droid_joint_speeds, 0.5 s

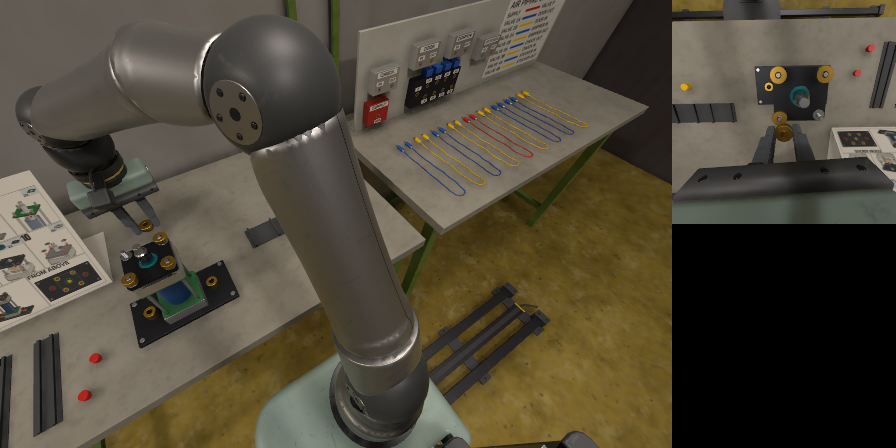R joints -6 21 28 94 -11 68 -148, 489 235 241, 0 0 -100, -9 100 0, 23. Torso joints 533. Base. Camera -3 110 678, 53 -33 -78, -53 -85 0

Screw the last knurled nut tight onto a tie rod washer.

[-0.17, 0.15, 0.09, -0.11, -0.11, 0.00, -0.05, 1.00, 0.000, 0.000, 0.000, 0.000]
